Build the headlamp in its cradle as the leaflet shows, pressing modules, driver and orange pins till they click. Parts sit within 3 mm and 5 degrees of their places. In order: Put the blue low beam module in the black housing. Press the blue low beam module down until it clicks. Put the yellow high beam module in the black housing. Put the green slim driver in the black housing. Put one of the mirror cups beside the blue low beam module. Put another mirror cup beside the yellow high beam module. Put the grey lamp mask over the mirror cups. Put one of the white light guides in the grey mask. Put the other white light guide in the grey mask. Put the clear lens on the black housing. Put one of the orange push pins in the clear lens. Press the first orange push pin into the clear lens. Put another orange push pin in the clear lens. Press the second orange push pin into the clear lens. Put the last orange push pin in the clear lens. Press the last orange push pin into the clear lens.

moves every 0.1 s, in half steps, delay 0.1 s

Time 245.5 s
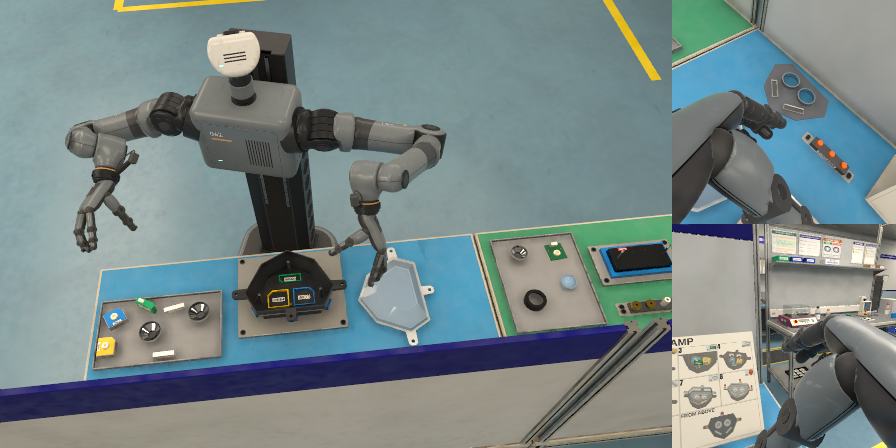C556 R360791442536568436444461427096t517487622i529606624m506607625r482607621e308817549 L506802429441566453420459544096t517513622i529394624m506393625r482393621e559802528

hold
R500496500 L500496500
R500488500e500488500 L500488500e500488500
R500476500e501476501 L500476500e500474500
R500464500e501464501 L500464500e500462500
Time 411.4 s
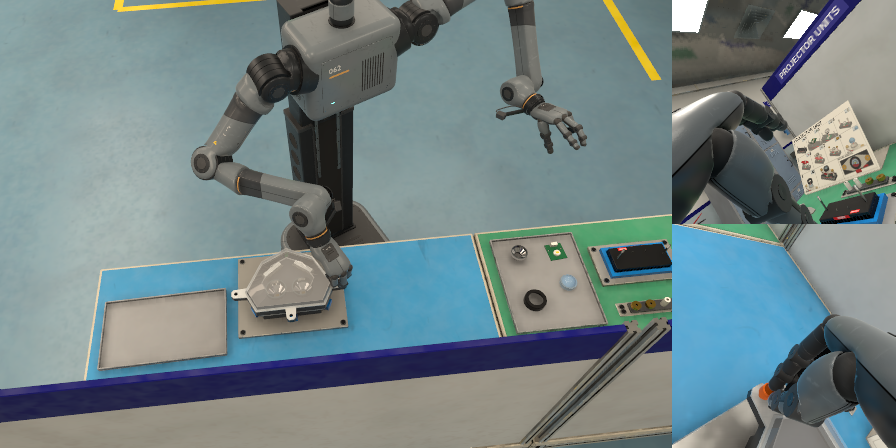C556 R497837441500600501561501421000t517540624i524553625m506552625r487540566e409803511 L655805527546561436464579550096t517511623i529397625m506395625r487460566e611728624

R500514500t502518493i499490496m500492496r500500497
R499518501t502518493i499490496m500491496
R497522500t502513495i499492497m500495497r500500497
R496526501t501504499i500497499m500499500r500500497
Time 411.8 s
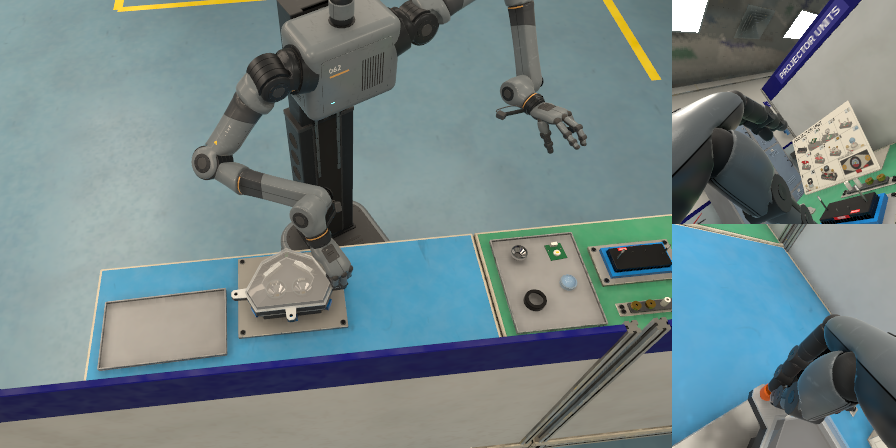C556 R498839441501600500561499421000t516543623i524551625m506549624r487540564e410803512 L655805528546561436464579549096t517511623i529397625m506395625r487460566e611729624

R496528501t500501499i500499499m500501500r500500497
Rt500502499i500499500r500500497
Rr500501498
Rr500501500
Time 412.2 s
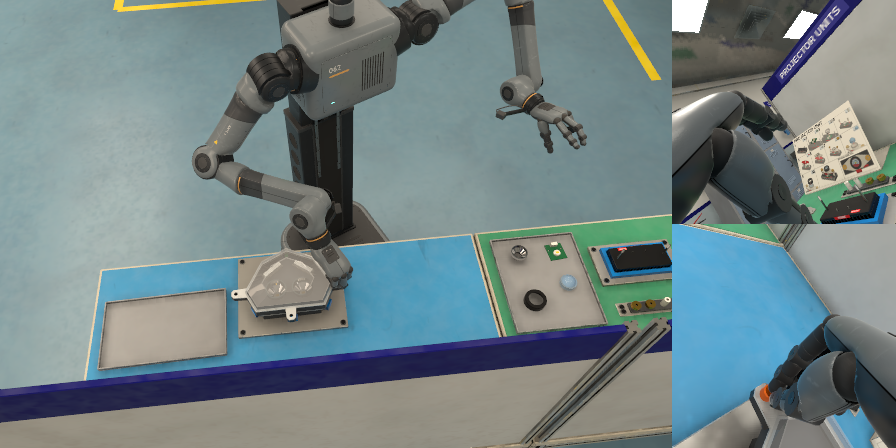C556 R498840441501600499561499421000t516540623i524550624m506550624r487540560e410803512 L655805528546561436464579549096t517511623i529397625m506395625r487460566e611729624

R496514501t500503499i500501500
R496504501
R499494501m500499500
R499486501
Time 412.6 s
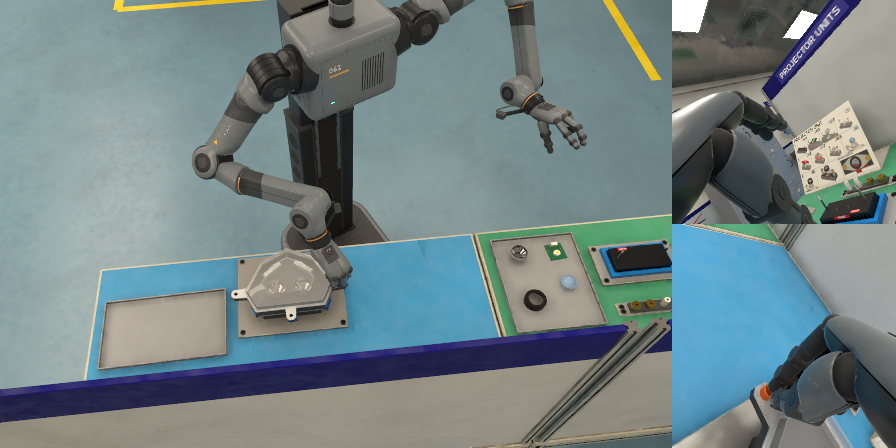C556 R497840441500600500561500421000t516541623i524552625m506550624r487541561e410803512 L655805527546561436464579550096t517511623i529397625m506395625r487460566e611729624

R500484500
hold
hold
hold
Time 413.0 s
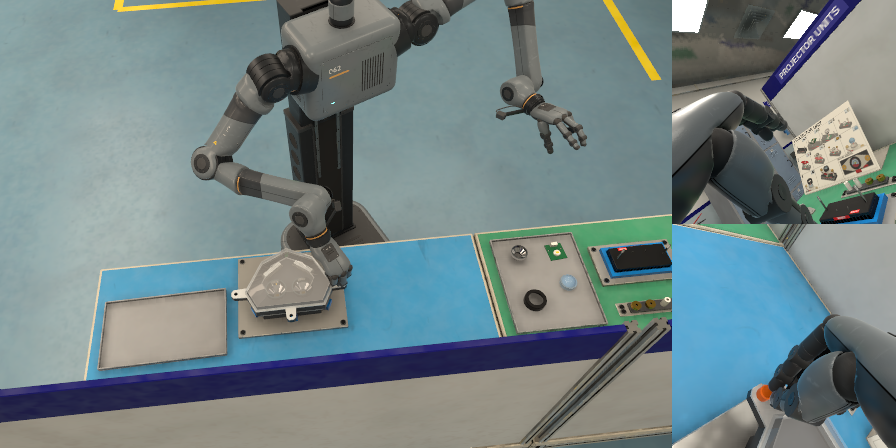C556 R497837441500600501561501421000t516541623i524553625m506550624r487541561e409803511 L655805527546561436464579550096t517511623i529397625m506395625r487460566e611728624

R499500499t500503499i500498500
R497490497t500501499i500499500m500501500r500500501
R497472494500502500500t500494500i501506500m500507500r500499503
R498472474500506500500t500487500i501512500m500512500r500499505
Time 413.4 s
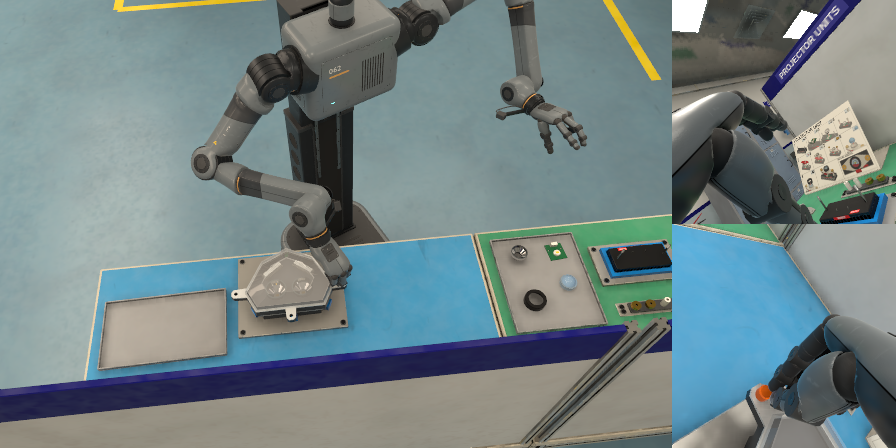C556 R497836441500600501561501421000t516540623i524552625m506550624r487541561e409802510 L655805527546561436464579550096t517511623i529397625m506395625r487460566e611728624

R496490442500514500500t500485501i501514500m500516501r500499505
R494510416499518499500i501511500
R493520406499520499500t500495500
R490524406497522500500t500499500i500502500
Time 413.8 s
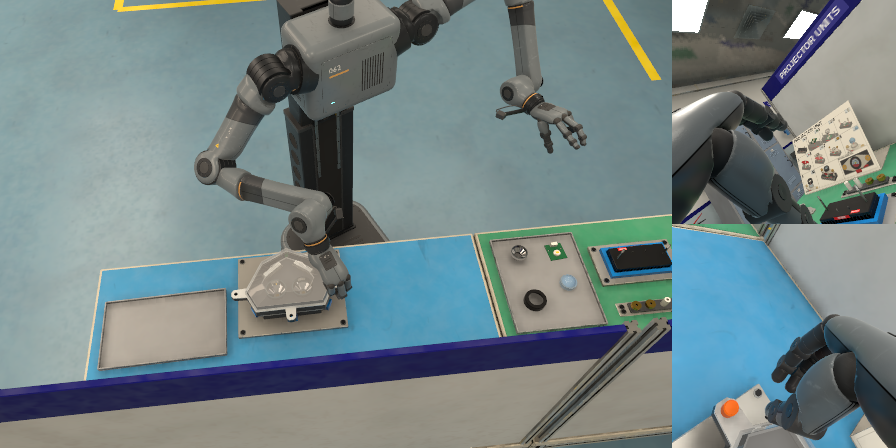C556 R496835427500600500552500415024t516526624i525567625m506566625r487540566e415803503 L655805527546561436464579550096t517511623i529397625m506395625r487460566e611728624

R489524407497522500500t501501500
R490524406497520500500
R490524406496520498500
R491524408496522498500
